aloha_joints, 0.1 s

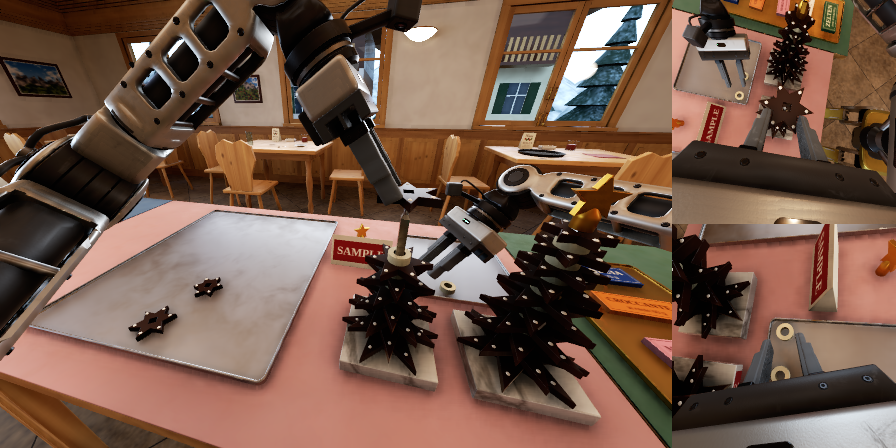R joints 100 31 -103 65 140 -77 -78, 526 -90 853, -18 61 -77, 96 28 -1, 32. L joints 104 27 -58 94 116 -94 -11, 382 12 1057, 0 -55 -84, -100 1 0, 37. Torso joints 229. Base. Camera 129 19 1132, 87 19 -45, 21 -98 0
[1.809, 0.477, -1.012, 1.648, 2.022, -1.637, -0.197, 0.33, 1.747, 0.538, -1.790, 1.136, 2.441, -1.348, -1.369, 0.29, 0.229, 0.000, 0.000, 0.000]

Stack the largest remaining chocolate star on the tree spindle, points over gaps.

[1.775, 0.497, -1.017, 1.695, 2.004, -1.613, -0.191, 0.24, 1.712, 0.499, -1.781, 1.119, 2.429, -1.343, -1.398, 0.29, 0.229, 0.000, 0.000, 0.000]
